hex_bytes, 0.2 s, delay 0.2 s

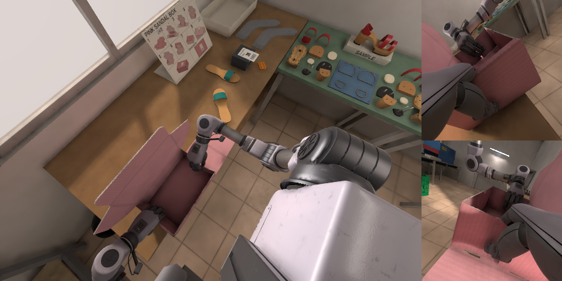R -46 730 141, 8 91 -40, -55 -30 -78, 0, tips 15 39 123, 21 51 124, 5 52 124, -11 53 121, -29 50 110. L -226 736 -78, 5 99 11, -57 12 -82, 8, tips 16 -41 123, 22 -64 124, 5 -65 123, -12 -65 122, -33 -69 110. Base. Camera 1590, 0 93 36, 100 0 0

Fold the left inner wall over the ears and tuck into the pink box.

800800800800800800FF48008008008008008008008008008008008008008008008007FE7ED7188067F9FFC80080080080080C7F68008008008008008008068227F3800800800
